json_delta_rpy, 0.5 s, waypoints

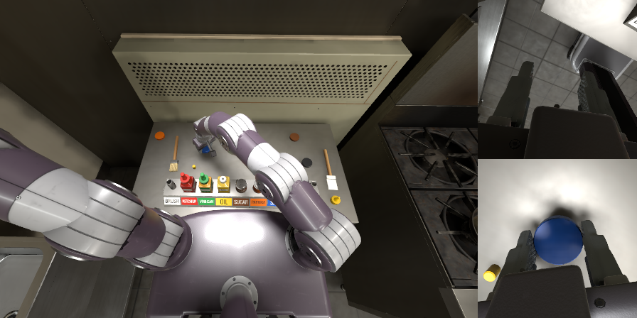R 523 176 906, 21 16 -96, 65 -76 2, 50. L 170 457 1072, -1 -1 -100, 26 -97 1, 49. Base. Head 0 60. Camera 9 4 1686, 50 0 -87, 0 -100 0

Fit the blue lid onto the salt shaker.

{"right": {"position": {"x": -71.7, "y": -111.8, "z": 53.5}, "rotation": {"roll": -4.5, "pitch": 0.8, "yaw": 8.3}, "grip": 0.43}, "left": {"position": {"x": -0.6, "y": -0.6, "z": 0.4}, "rotation": {"roll": 0.1, "pitch": -0.1, "yaw": 0.0}}}
